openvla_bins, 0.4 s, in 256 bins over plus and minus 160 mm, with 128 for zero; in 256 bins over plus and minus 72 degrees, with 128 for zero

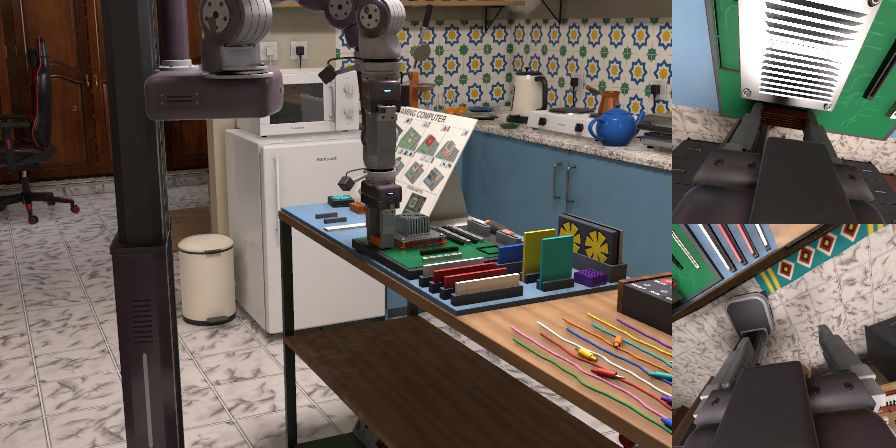R 75 -119 1401, 1 97 24, 13 23 -96, 94. L 96 31 1812, 2 97 24, 39 21 -90, 59. Base. Camera 512, -1 -97 -24

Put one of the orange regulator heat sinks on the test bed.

128 128 128 128 128 128 255 128 128 128 127 128 128 190 128 128 128
